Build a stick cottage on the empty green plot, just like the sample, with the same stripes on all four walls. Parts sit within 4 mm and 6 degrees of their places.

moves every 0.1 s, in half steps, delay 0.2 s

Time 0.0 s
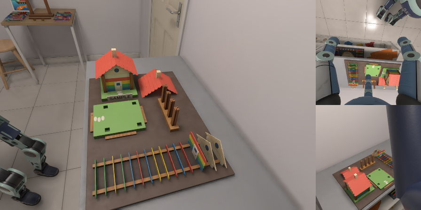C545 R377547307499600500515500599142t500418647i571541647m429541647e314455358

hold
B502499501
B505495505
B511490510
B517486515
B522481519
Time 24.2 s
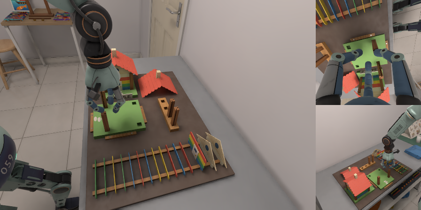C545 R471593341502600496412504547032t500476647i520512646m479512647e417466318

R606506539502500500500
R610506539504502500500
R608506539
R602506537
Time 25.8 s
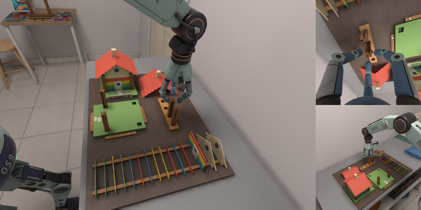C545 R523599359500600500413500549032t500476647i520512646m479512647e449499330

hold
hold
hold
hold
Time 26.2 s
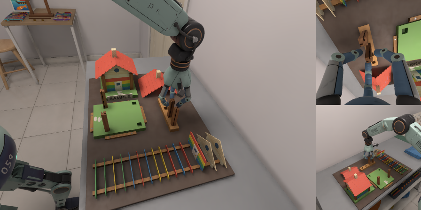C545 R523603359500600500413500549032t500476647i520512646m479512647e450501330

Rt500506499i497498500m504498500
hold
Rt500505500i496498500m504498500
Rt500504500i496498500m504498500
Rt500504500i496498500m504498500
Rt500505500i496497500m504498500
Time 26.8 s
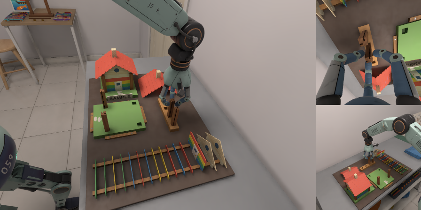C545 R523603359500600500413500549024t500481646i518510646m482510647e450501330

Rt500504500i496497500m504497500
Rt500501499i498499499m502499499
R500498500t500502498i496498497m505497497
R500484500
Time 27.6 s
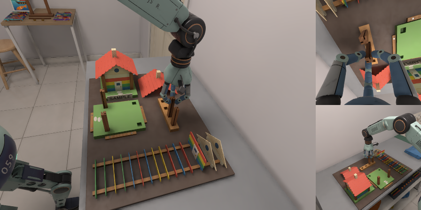C545 R523599359500600500413500549016t500484646i514509646m486508646e449499330

R469490511504534498500
R465498510504538500500
R465500510506538500500
R465500510506538498500
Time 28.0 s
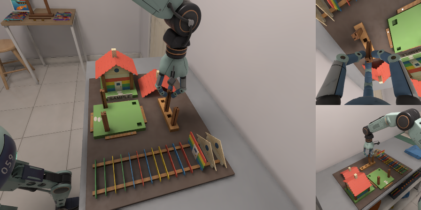C545 R518593361502600502424500565016t500484646i514508646m486508647e445492329

R465502510506536500500
R465502510506538500500
R467500511508538500500
R467500511508536500500
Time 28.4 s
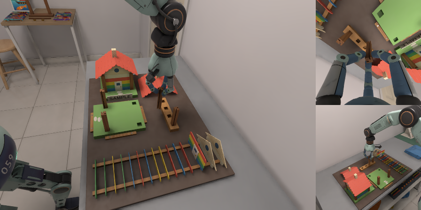C545 R510593363503600506446497584016t500484646i514508646m486508647e440486328

R467500511506536500500
R465502510506538502500
R465502510508538502500
R465500510508536502500
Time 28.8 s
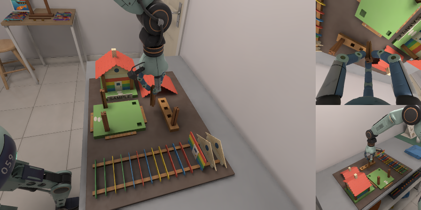C545 R502593366506599510475492596016t500484646i514508646m486508647e434480328

R465500510508536502500
R467500511508536502500
R467502511510536504500
R467502511510538504500
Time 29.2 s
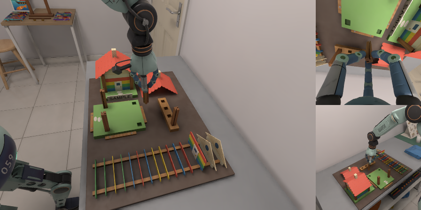C545 R495594368508599513499487599016t500484646i514508646m486508647e430477327

R465500510508538504500
R466502508508536504500
R468508509510534504500
R476520507508526502500
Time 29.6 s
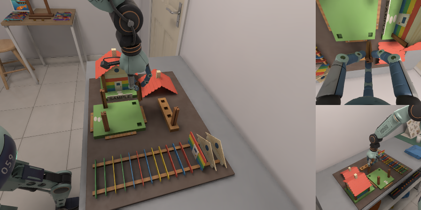C545 R488594370510598517528481594016t500484646i514508646m486508647e426474327

R486528505504516502500i498498500m503497498
R492520504502508502500
hold
hold
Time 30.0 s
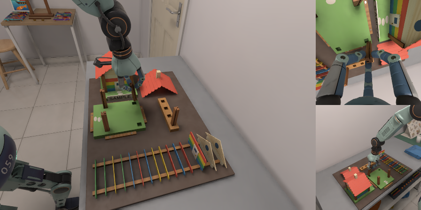C545 R483598372512597520546477586016t500484646i514509646m486508647e425473327

hold
R500502494504498502500
R498506490508498504500
R496506490
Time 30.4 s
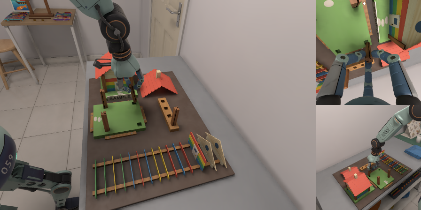C545 R482598372511597520547477585016t500484646i515508647m486508646e425474328

R498504494
R498504496
R496504494
R494500492
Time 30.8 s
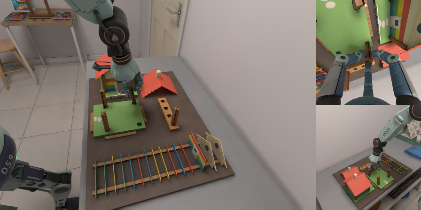C545 R482600370509597524547475584016t500484646i515508647m486508646e426474326

R496498494
R502500506490500506500
R509500518479500513500i497497498
R515500525475500515500
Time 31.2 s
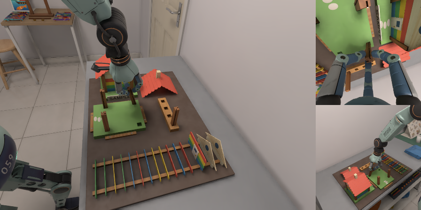C545 R481600369509597523547476585016t500484646i515508647m486508646e426474327

R513502523477500513500
R509504516484500507500
R507504512490500504500
hold
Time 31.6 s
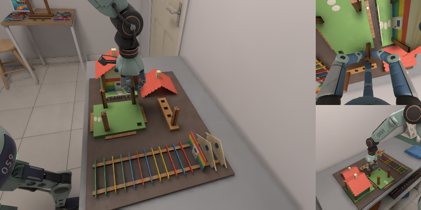C545 R483600373500600508549493587016t500484646i514508646m486507646e430479332

R502500502498500502500
R500500500
hold
R500502500
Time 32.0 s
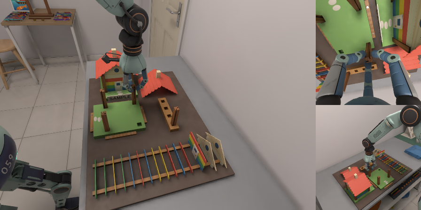C545 R484600374498600503549499587016t500484646i514508646m486508646e431481335

R500510502
R502518504
R502512504
hold
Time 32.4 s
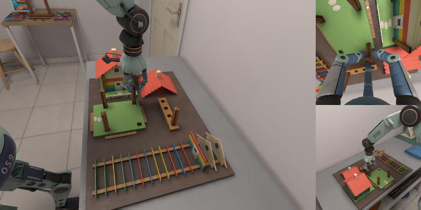C545 R484601374498600503549499587016t500484646i514508646m486508646e432482335

hold
R500502500i498499499m502499499
Rt500501500i499500500m501500500
Rt500499500i501500500m499500500
Rt500496500i503501500m497501500
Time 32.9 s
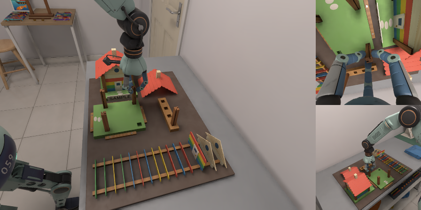C545 R484603375498600503549499587016t500484646i515508646m486508646e432483336

Rt500495500i505502500m495502500
Rt500493500i506504500m494504500
Rt500495500i504503500
hold
Rm499501500
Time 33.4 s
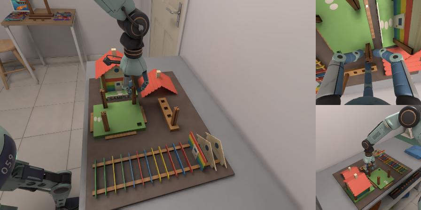C545 R484603375498600503549499587028t500477647i520511647m481510646e432483336

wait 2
R500472500
R506448496500492500500
R533446479500464498500
R562462461500434498500
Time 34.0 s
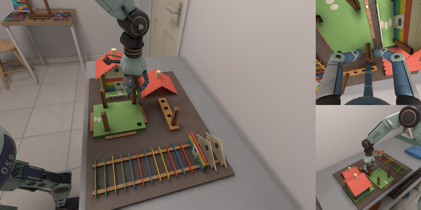C545 R485601375497600503549499587032t500476647i521512647m479512646e431482335

R582482448500414498500
R591496442498402496500
R593502438498398496500
R595500440500396496500
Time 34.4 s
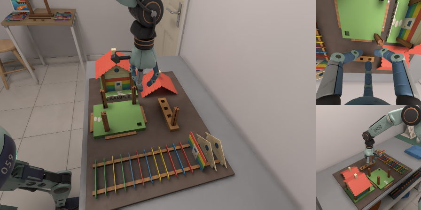C545 R499592366498600502498498600032t500476647i521512647m479512646e436484330

R591502442500400496500
R582506448498410496500
R562522461498432496500
R537540476498456498500
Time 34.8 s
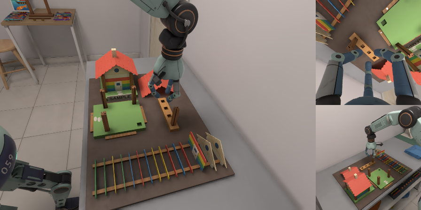C545 R516593354498600501436498577032t500476647i521512647m479512646e444491326

R517546489500480498500
R504542498500494498500
R500524500
hold
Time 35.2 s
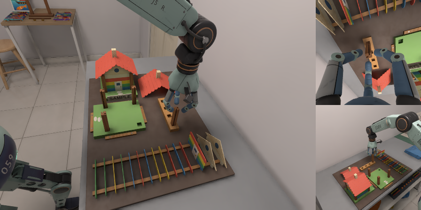C545 R526600348499600500413499549032t500476647i521512647m479512646e451500325

hold
hold
Rt500505500i496498500m504498500
hold
Rt500505500i496498500m504498500
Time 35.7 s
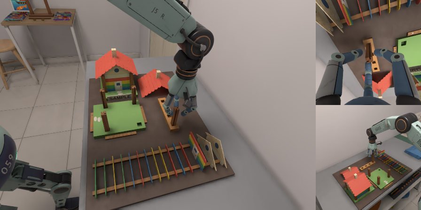C545 R526603348500600500413500549032t500476647i521512647m479512646e452501325

Rt500505500i496497500m504498500
Rt500505500i496497500m504498500
Rt500505500i496497500m504498500
Rt500505500i495497500m504497500
